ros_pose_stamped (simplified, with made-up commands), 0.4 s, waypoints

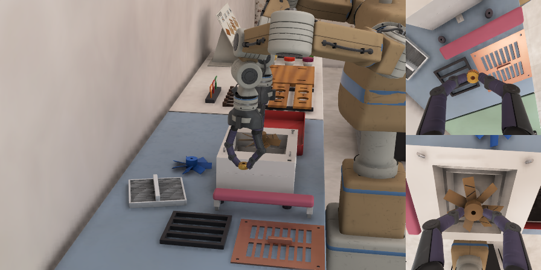R 345 -4 932, 0 0 -100, 0 -100 0, 32, tips 0 -24 145, 0 24 146. L 362 291 954, 0 0 -100, -92 39 0, 17, tips 0 16 144, 0 -17 146. Base. Camera 219 1773 1576, 16 -93 -35, -99 -17 0
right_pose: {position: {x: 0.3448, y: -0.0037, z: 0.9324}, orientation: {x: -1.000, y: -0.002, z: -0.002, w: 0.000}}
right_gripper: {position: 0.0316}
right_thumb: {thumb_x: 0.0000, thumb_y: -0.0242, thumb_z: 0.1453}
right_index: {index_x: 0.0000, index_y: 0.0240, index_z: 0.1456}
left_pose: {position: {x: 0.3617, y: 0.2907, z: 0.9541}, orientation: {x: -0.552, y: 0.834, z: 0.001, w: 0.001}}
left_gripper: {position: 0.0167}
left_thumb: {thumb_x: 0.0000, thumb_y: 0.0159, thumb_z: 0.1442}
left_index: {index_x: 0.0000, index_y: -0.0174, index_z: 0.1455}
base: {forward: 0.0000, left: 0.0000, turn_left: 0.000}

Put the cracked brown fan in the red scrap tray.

right_pose: {position: {x: 0.3390, y: -0.0635, z: 0.9655}, orientation: {x: -1.000, y: 0.007, z: 0.002, w: -0.001}}
right_gripper: {position: 0.0169}
right_thumb: {thumb_x: 0.0000, thumb_y: -0.0031, thumb_z: 0.1371}
right_index: {index_x: 0.0000, index_y: -0.0067, index_z: 0.1328}
left_pose: {position: {x: 0.3616, y: 0.2904, z: 0.9544}, orientation: {x: -0.552, y: 0.834, z: 0.000, w: 0.001}}
left_gripper: {position: 0.0019}
left_thumb: {thumb_x: 0.0000, thumb_y: -0.0161, thumb_z: 0.1253}
left_index: {index_x: 0.0000, index_y: 0.0305, index_z: 0.1096}
base: {forward: 0.0002, left: -0.0001, turn_left: 0.000}
